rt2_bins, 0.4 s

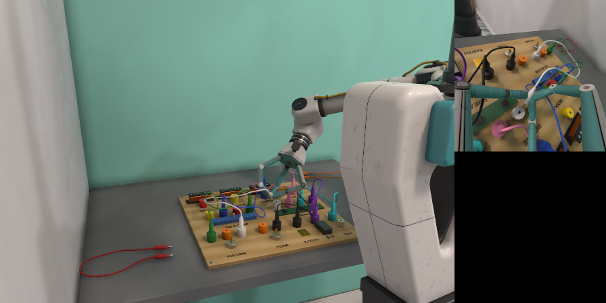R 547 -88 44, -29 69 -67, 93 38 -1, 5, tips 0 -11 165, 5 7 165, -4 7 165. Base. Camera -262 416 516, 86 -40 -31, -43 -90 -1

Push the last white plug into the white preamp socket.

0 129 124 121 130 128 128 252 128 128 128 128 128 128 128 128 128 128 128 128
